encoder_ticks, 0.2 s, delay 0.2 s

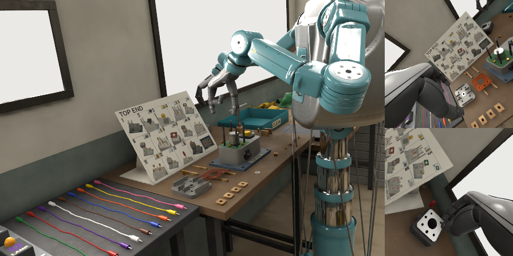R joints 38 58 -43 106 42 -62 37, 507 -320 186, 4 0 -100, 100 7 4, 7, tips 15 39 123, 21 56 125, 4 67 125. L joints 19 59 -11 132 63 -79 14, 390 270 273, 0 0 -100, -87 50 0, 40, tips 15 -9 125, 15 -84 125, 6 -43 74. Torso joints 449. Base. Camera 324 1263 498, 16 -95 -26, -99 -14 -10
2480,2706,1556,3257,2522,1348,2472,7,15,39,123,21,56,125,4,67,125,2268,2724,1928,3547,2767,1148,2207,40,15,-9,125,15,-84,125,6,-43,74,449,0,0,2048

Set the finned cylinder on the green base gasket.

2480,2706,1556,3256,2524,1347,2470,0,15,41,124,21,51,125,4,59,125,2269,2724,1928,3547,2767,1148,2207,40,15,-9,124,15,-84,125,6,-43,73,449,0,0,2048
